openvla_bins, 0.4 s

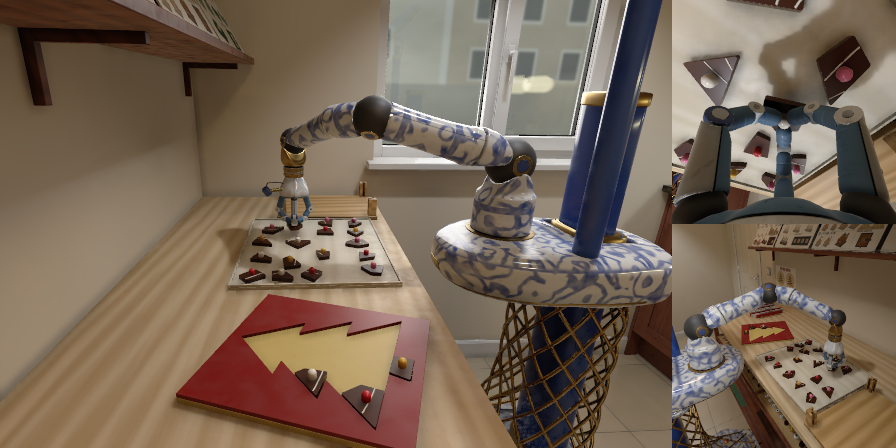R -127 1 1221, -2 95 31, -11 -31 94, 9, tips 0 -12 132, 11 6 132, -12 7 132. Base. Camera 435, 2 -95 -32

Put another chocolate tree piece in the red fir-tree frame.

149 136 56 129 73 111 0 128 128 128 128 128 128 128 128 128 128 128 128
